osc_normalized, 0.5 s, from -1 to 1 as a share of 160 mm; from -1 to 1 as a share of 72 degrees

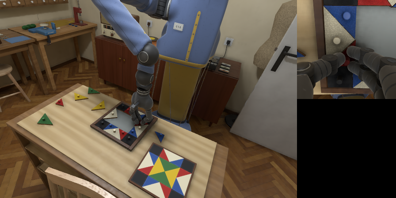R 701 -46 49, 0 0 -100, -18 -98 0, 2, tips 0 -14 177, 15 10 177, -15 13 179. Base. Camera 1279 177 663, -76 -25 -60, -38 92 9

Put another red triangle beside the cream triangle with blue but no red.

[-0.003, 0.012, -0.017, 0.000, 0.000, 0.000, 1.00, 0.000, -0.013, 0.007, 0.000, 0.000, 0.000, 0.000, 0.024, 0.013, 0.000, 0.000, 0.000]
